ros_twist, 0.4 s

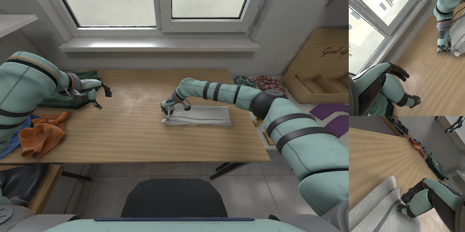R 507 38 866, 0 0 -100, 4 100 0, 5, tips 14 23 105, 19 41 105, 6 41 107. L 429 270 1052, 0 0 -100, -98 21 0, 50, tips 13 -8 104, 18 -71 105, 4 -71 106. Base. Head 0 49. Camera 122 1 1382, 58 0 -82, 0 -100 0

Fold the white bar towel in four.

right_twist: {linear: {x: 0.000, y: -0.008, z: 0.019}, angular: {x: 0.00, y: 0.00, z: 0.00}}
right_gripper: {position: 0.000}
right_thumb: {thumb_x: 0.000, thumb_y: 0.000, thumb_z: 0.000}
right_index: {index_x: 0.000, index_y: 0.000, index_z: 0.000}
right_middle: {middle_x: 0.000, middle_y: 0.000, middle_z: 0.000}
left_twist: {linear: {x: 0.000, y: 0.000, z: 0.000}, angular: {x: 0.00, y: 0.00, z: 0.00}}
left_gripper: {position: 0.050}
left_thumb: {thumb_x: 0.000, thumb_y: 0.000, thumb_z: 0.000}
left_index: {index_x: 0.000, index_y: 0.000, index_z: 0.000}
left_middle: {middle_x: 0.000, middle_y: 0.000, middle_z: 0.000}
cmd_vel: {linear: {x: 0.000, y: 0.000}, angular: {z: 0.000}}
head: {pan: 0.00, tilt: 0.00}
